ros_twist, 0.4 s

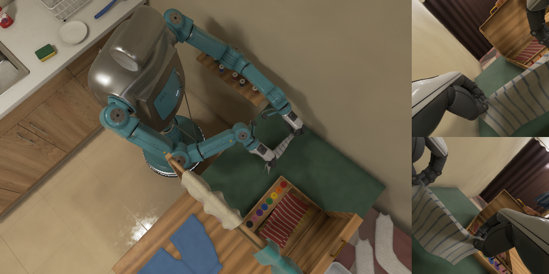R 656 -72 943, 24 -5 -97, 94 -22 25, 0, tips 16 44 121, 21 58 124, 4 61 123. L 717 108 943, 23 -6 -97, -94 24 -24, 0, tips 16 -42 122, 21 -57 124, 4 -58 124. Base. Camera 614 -485 2226, -19 30 -94, 91 42 -6

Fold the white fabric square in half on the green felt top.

right_twist: {linear: {x: -0.016, y: 0.006, z: -0.031}, angular: {x: 0.00, y: 0.00, z: -0.04}}
right_gripper: {position: 0.000}
right_thumb: {thumb_x: 0.000, thumb_y: 0.000, thumb_z: 0.000}
right_index: {index_x: 0.000, index_y: 0.000, index_z: 0.000}
right_middle: {middle_x: 0.000, middle_y: 0.000, middle_z: 0.000}
left_twist: {linear: {x: -0.014, y: 0.004, z: -0.034}, angular: {x: 0.00, y: 0.00, z: -0.04}}
left_gripper: {position: 0.000}
left_thumb: {thumb_x: 0.000, thumb_y: 0.000, thumb_z: 0.000}
left_index: {index_x: 0.000, index_y: 0.000, index_z: 0.000}
left_middle: {middle_x: 0.000, middle_y: 0.000, middle_z: 0.000}
cmd_vel: {linear: {x: 0.000, y: 0.000}, angular: {z: 0.000}}
